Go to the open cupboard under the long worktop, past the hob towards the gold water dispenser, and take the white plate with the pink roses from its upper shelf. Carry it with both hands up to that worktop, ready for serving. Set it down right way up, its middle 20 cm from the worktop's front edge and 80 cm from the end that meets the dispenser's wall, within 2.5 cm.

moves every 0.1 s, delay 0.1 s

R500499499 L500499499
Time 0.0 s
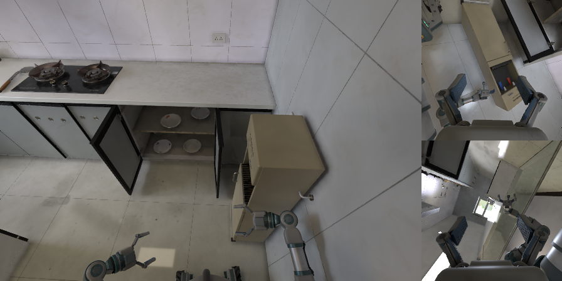C548 R527704322404527510503543410096e583696236 L437727301571550551468458585096e426690200

R497498502502501498500 L504495502502500501500
R493497507504504496500 L510489506504499504500
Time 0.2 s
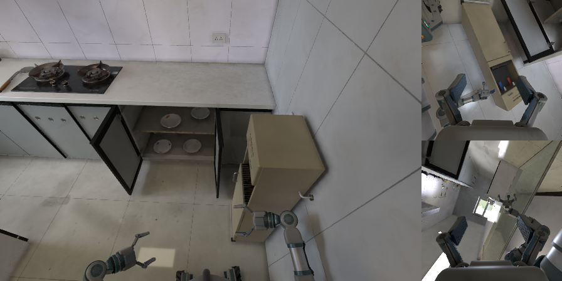C548 R526704322405528511503544410096e583696237 L437726302570550551468457585096e426690200

R488497511507506494500 L515484510507498506500
R485496514510508492500 L519481512510498508500
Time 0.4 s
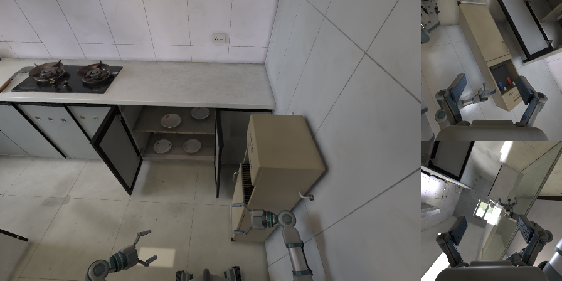C548 R524704325406531516501548412096e581696236 L440723304567550554469452582096e429690199

R484495516511510490500 L522479513511498509500
R484495515511510490500 L522480513511497510500
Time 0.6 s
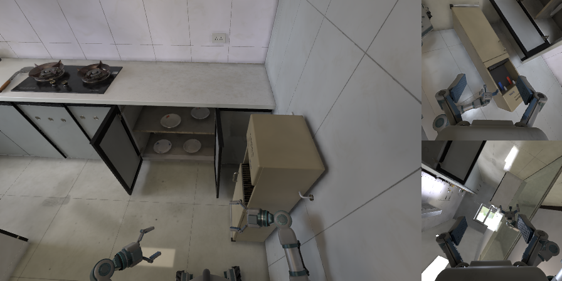C548 R520703328410536526498555416096e579697236 L445719307563550559472444578096e433691198

R485494514511510490500 L521481512511497510500
R486493512511510490500 L520482511511497509500
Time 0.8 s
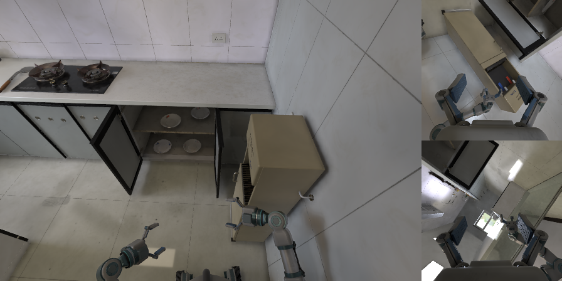C548 R517702332416540535497562421096e575698236 L450715310558550565475435572096e438691198

R487493511511510490500 L519484511511497509500
R487493510511510490500 L518485510511498509500
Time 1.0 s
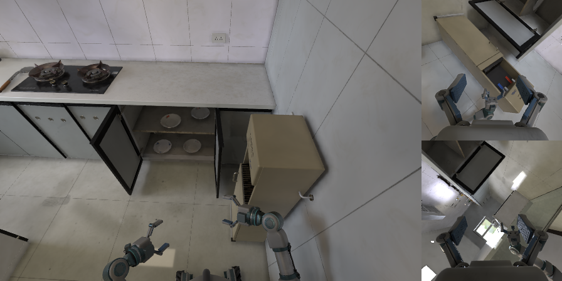C548 R514701334422544545496568427096e572698234 L454712313553548570478428566096e443691197

R488493508512510490500 L517486509511498509500
R490492507512510490500 L517488509511497509500
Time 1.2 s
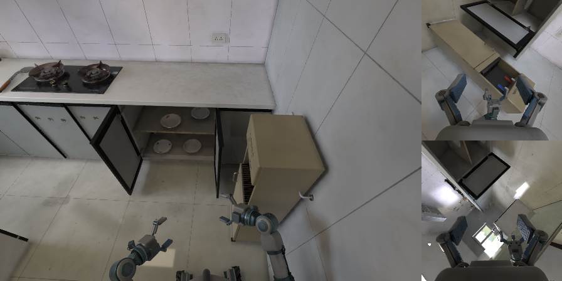C548 R511699336429545554496574433096e567699232 L457709315549546574483422560096e447690197

R491492506511509490500 L516489508511497510500
R491491504511509490500 L515490506511498510500
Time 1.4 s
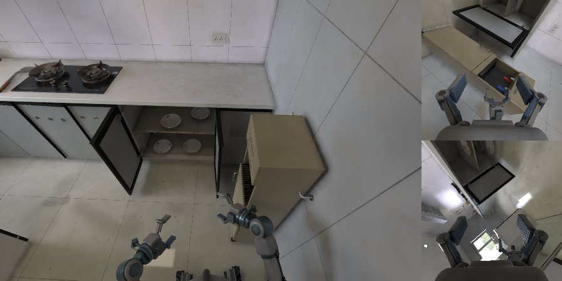C548 R509698338436545562498580440096e562699230 L461707317544543579488416553096e452689196

R493492503510508492500 L513492505509498508500
R495494501507507494500 L509494504507498506500
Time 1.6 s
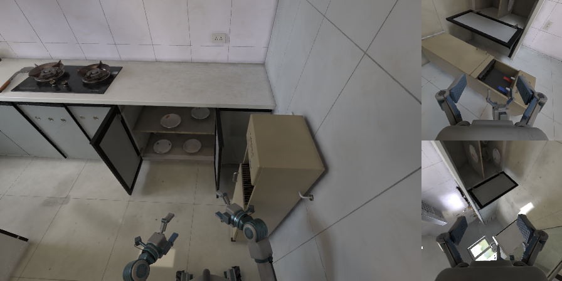C548 R508696339443544570499584446096e556698228 L464706318540540583493412546096e455688195

R498496500504504496500 L505496502504499503500
R499497500502502498500 L503498500502500501500
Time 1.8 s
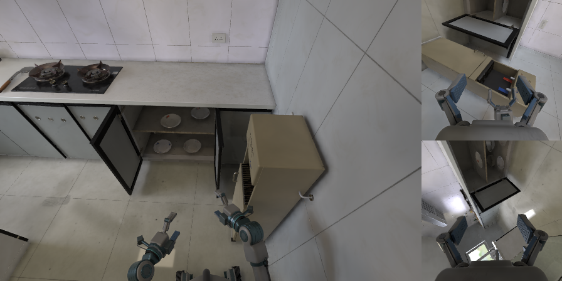C548 R507695339447543573500586449096e553698226 L465705319538538584495410543096e457688195

hold
L500499499
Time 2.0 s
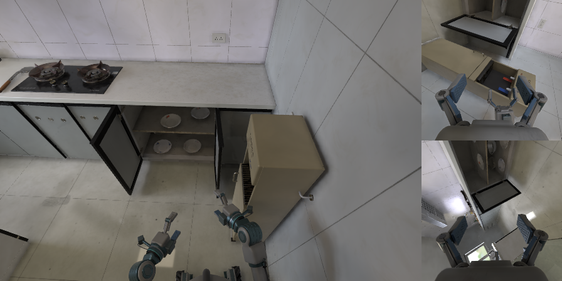C548 R507695339448543574501586450096e553698226 L466705319538538584495410543096e457688194

hold
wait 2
R501498498 L500498499
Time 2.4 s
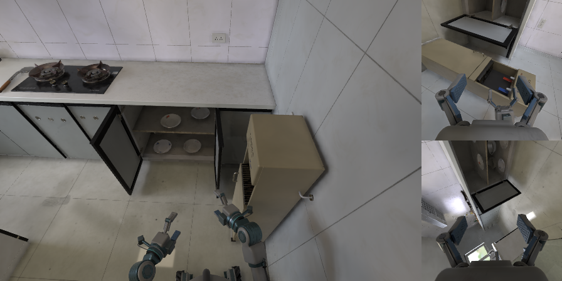C548 R507695339448543574501586450096e553698226 L465705319538538584495410543096e456688194

hold
R500498499
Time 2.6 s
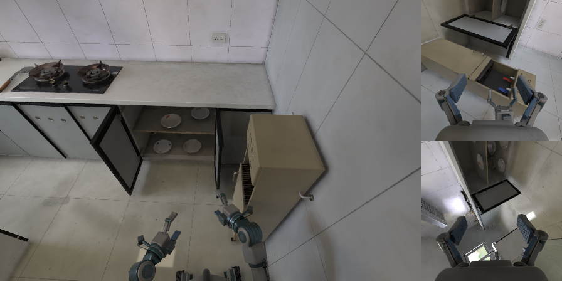C548 R507695339448543574501586450096e553698225 L465705319538538584495410543096e456688194

hold
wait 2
B503502499
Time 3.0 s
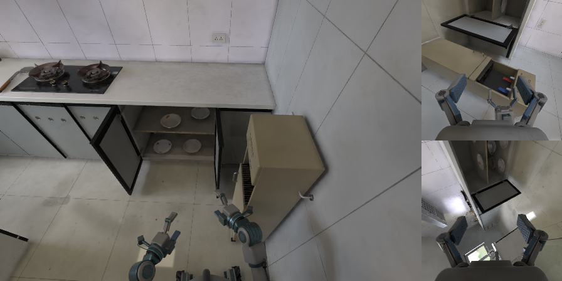C548 R507695339448543574501586449096e553698225 L465705319538538584495410543096e456688194

B507505498
B512509496
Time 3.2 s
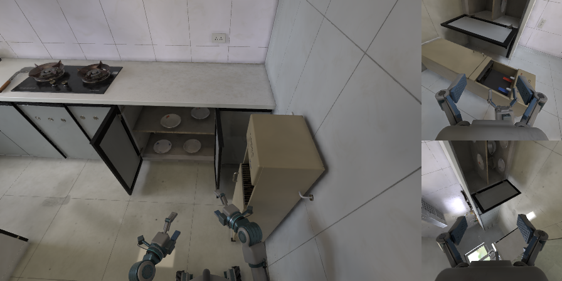C548 R507695339448543574500586450096e552698227 L465705319538538584495410542096e455688196

B518512494
B523515493
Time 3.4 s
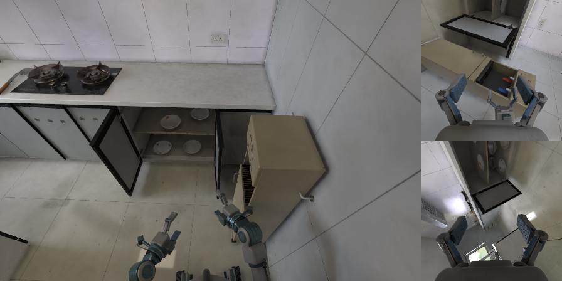C548 R506695339448543574500586450096e550698227 L465705319538538584495410543096e454688196

B527518492
B531521490
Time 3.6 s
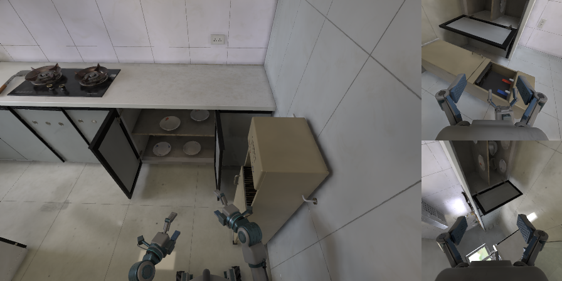C548 R506695339448543574500586450096e550698227 L465705319538538584495410543096e454688196

L499499499 B536524489
B540526488
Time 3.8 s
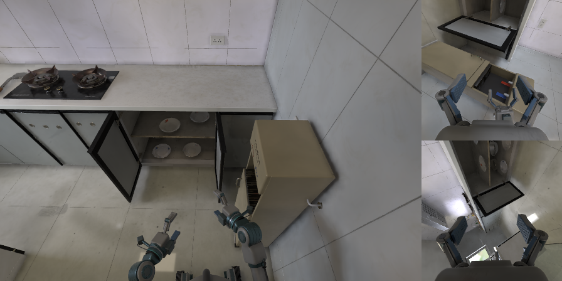C548 R506695339448543574500586450096e550698228 L465705319538538584495410543096e453688197

B543528486
B546531485
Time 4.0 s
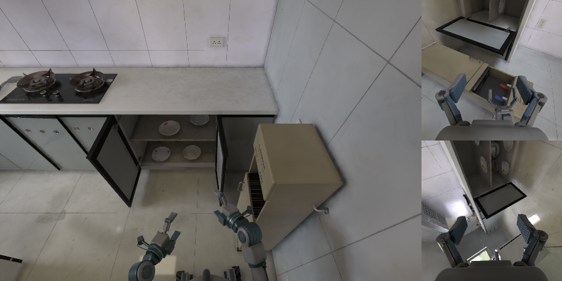C548 R506695339448543574500586450096e550698228 L465705319538538584495410543096e454688197

B550533484
B553535484
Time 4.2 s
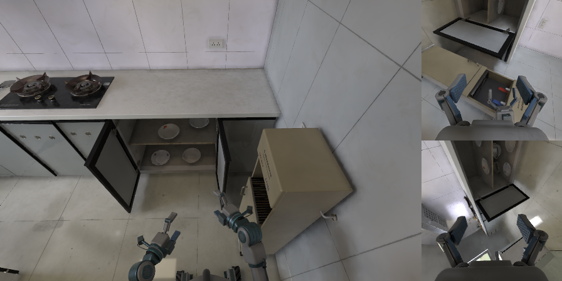C548 R506695339448543574500586450096e550698228 L465705319538538584495410543096e453688198

R499499500 B555536483
B557538482
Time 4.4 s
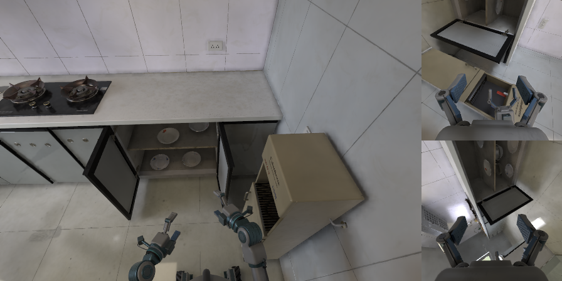C548 R507695339448543574500586450096e550698228 L465705319538538584495410543096e453688197

B559539481
B561540481
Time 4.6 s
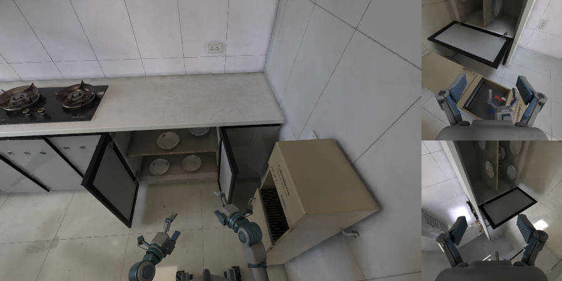C548 R507695339448543574500586450096e550698228 L465705319538538584495410543096e453688198

B562540481
B562540481
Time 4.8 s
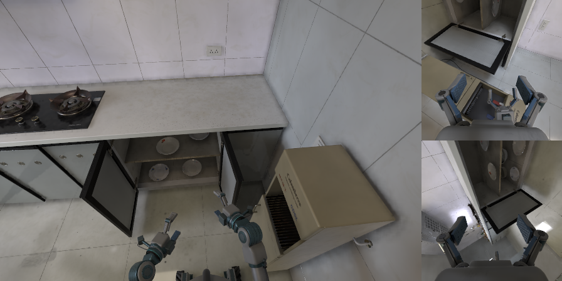C548 R507695339448543574500586450096e550698229 L465705319538538584495410543096e453688198

B561540481
B561540481
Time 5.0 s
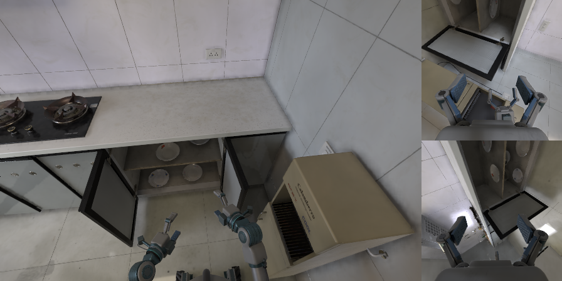C548 R507695339448543574501586449096e550698228 L466705319538538584495410543096e454688197

B561540481
B560539481
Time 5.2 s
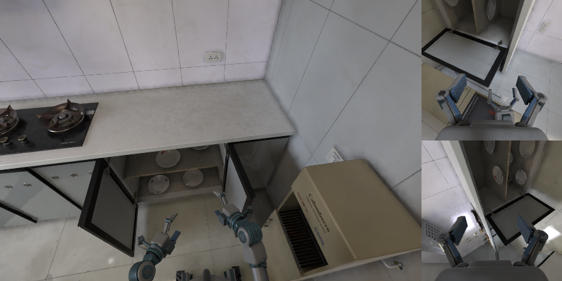C548 R507695339448543574501586450096e550698228 L466705319538538584495410543096e454688198

B558538482
B556537483
